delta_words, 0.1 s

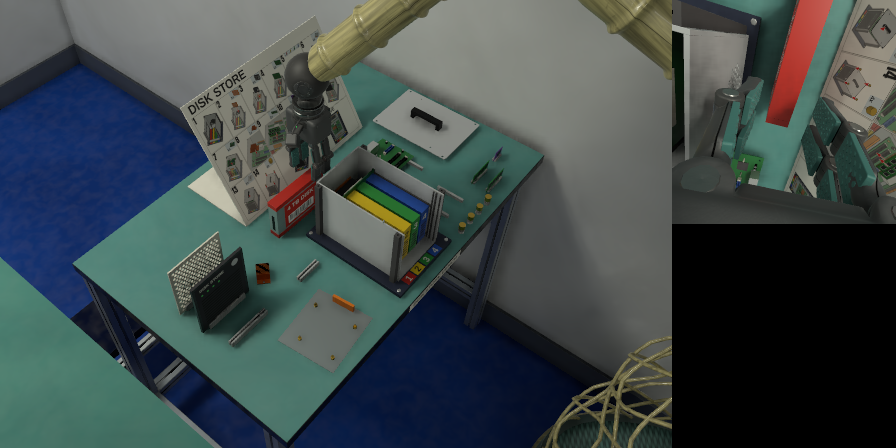R -54 1049 1041, -1 100 1, -75 -1 66, 50. Base. Camera 1187, 0 77 64, 100 0 0

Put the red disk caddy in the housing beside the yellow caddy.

R down 3 tipaway 0 B500500500
